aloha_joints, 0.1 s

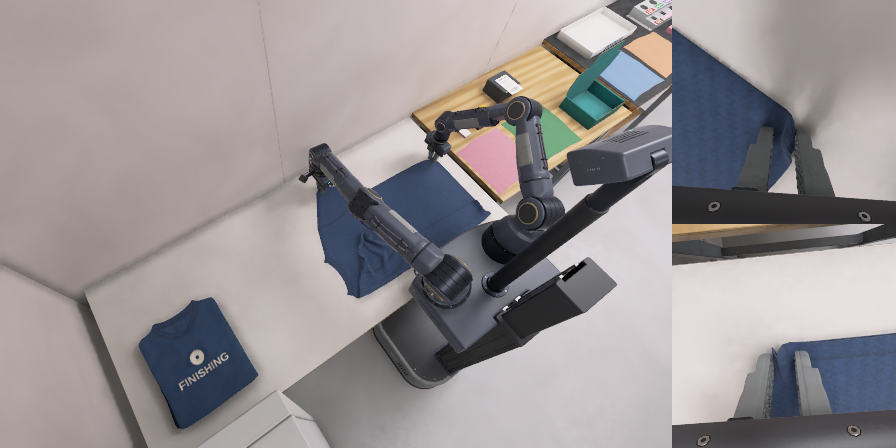R joints 18 61 10 75 -40 50 -75, 556 -280 14, -4 0 -100, -100 -1 4, 17. L joints 9 88 22 19 -44 78 -85, 687 232 14, -5 1 -100, 100 1 -5, 17. Torso joints 574. Base. Camera -42 714 1355, 37 -29 -88, -56 -83 4
[0.149, 1.537, 0.389, 0.328, -0.771, 1.355, -1.489, 0.16, 0.307, 1.063, 0.183, 1.306, -0.696, 0.871, -1.309, 0.16, 0.574, 0.000, 0.000, 0.000]

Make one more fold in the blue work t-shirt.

[0.148, 1.545, 0.389, 0.315, -0.770, 1.359, -1.493, 0.13, 0.310, 1.066, 0.182, 1.307, -0.697, 0.867, -1.309, 0.13, 0.573, 0.000, 0.000, 0.000]
